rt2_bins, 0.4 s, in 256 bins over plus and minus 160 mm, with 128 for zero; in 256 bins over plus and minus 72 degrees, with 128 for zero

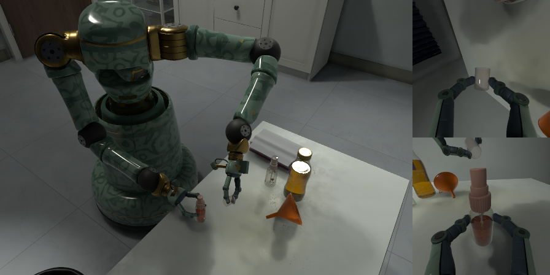R 494 187 41, 64 76 -14, 76 -64 0, 24, tips 0 -17 96, 0 18 97. L 542 259 126, 72 -25 -65, -40 62 -67, 14, tips 0 14 96, 0 -12 96. Camera 1008 124 730, -76 12 -64, 16 99 0

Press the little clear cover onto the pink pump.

0 128 128 128 128 128 128 226 128 128 128 128 128 128 108 109 131 173 111 79 255 128 128 128 128 128 128
